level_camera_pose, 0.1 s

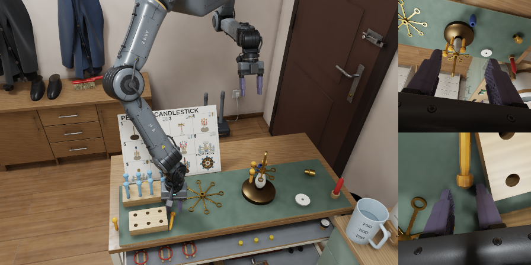R -82 985 755, -3 100 -2, -100 -3 -8, 32. L 224 663 1093, 8 91 -40, 98 0 21, 60. Base. Camera 1016, 1 63 78, 100 -2 0
R479746439497600498400497492032 L556666523508591460598500521060 B500500500

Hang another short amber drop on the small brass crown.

R480747438489599491401490505027
